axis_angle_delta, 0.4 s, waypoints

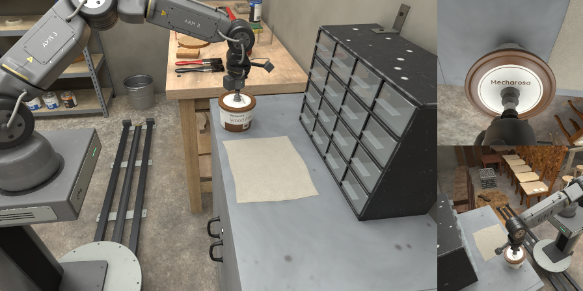R 620 172 984, 0 0 -100, 35 -94 0, 0. Base. Camera 486 -550 1420, 8 76 -64, 99 -11 -1

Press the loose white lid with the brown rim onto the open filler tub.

position: -0.6 -0.1 2.9; rotation: -0.78 -0.62 0.12 0.2; gripper: 4.0
base: 0.0 0.0 0.0
